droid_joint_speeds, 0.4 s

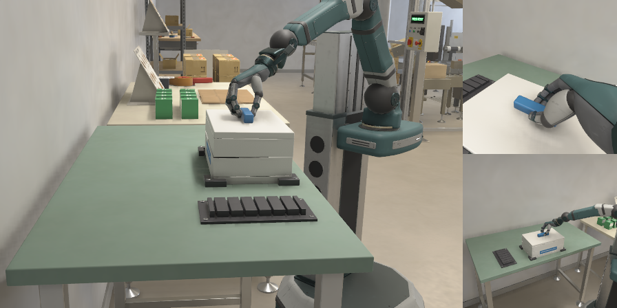R joints 95 21 93 18 43, 42 -658 149, 39 -32 -86, -61 -79 3, 18, tips 15 31 124, 21 64 125, 4 64 125. Torso joints 492. Base. Camera 965 -1650 393, -68 69 -26, 71 70 2

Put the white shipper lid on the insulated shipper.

[0.00, 0.01, -0.01, 0.00, 0.00, 0.97, -0.001, -0.002, 0.002, 0.000, 0.000, 0.000, 0.000, 0.000, 0.000, 0.000, 0.001, 0.000, -0.002]
